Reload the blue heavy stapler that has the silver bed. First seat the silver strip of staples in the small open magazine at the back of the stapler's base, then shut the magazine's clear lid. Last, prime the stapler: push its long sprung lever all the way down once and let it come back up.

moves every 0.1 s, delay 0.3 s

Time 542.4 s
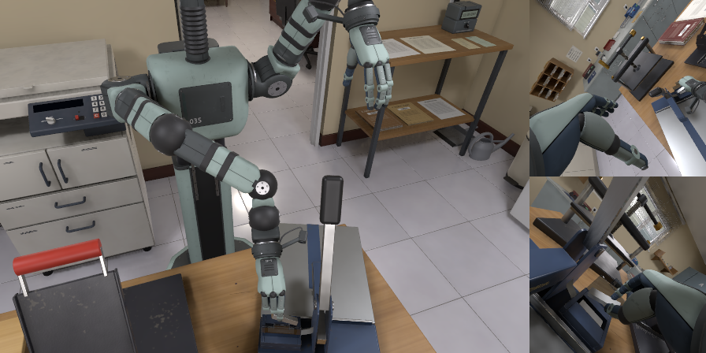C539 R509681359511592463501462407001t513530604i513550605m505538553r491535547e449612425 L545581414500600500467500594081t513510603i518411604m503411605r489410602e536555499

R498504500
R498504500
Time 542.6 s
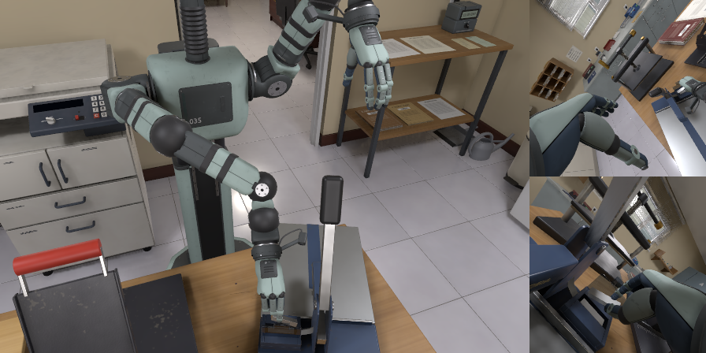C539 R509682359511592463500463407001t513530604i513550605m505538553r491535547e450613425 L545581414500600500467500594081t513510603i518411604m503411605r489410602e536555499

R498505501
R498505501
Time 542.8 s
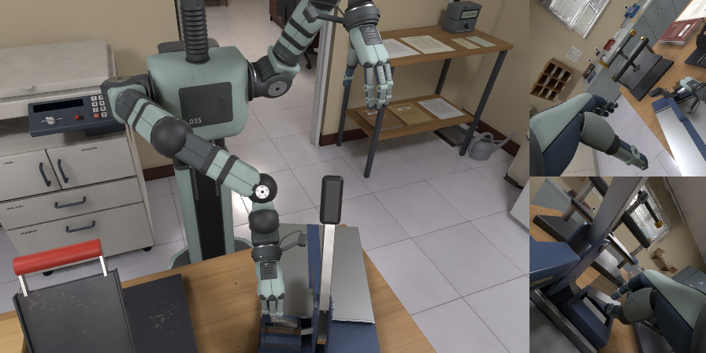C539 R508683359511592463500463407001t513530604i513550605m505538553r491535547e450614425 L545581414500600500467500594081t513510603i518411604m503411605r489410602e536555499

R498505501
R499505501
